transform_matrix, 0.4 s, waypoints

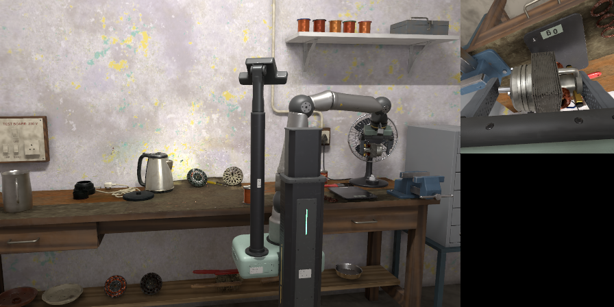R 171 -446 1004, 38 -13 -92, 32 95 0, 100. Base. Camera -1421 470 1249, 98 -16 -15, -16 -99 0
matrix: -0.868 0.320 0.379 0.171 0.292 0.948 -0.130 -0.446 -0.401 -0.003 -0.916 1.004; gripper: 0.100
base: 0.000 0.000 0.000

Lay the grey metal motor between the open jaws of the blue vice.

matrix: -0.868 0.320 0.380 0.171 0.292 0.947 -0.131 -0.445 -0.402 -0.002 -0.916 1.006; gripper: 0.090
base: 0.000 -0.084 0.000
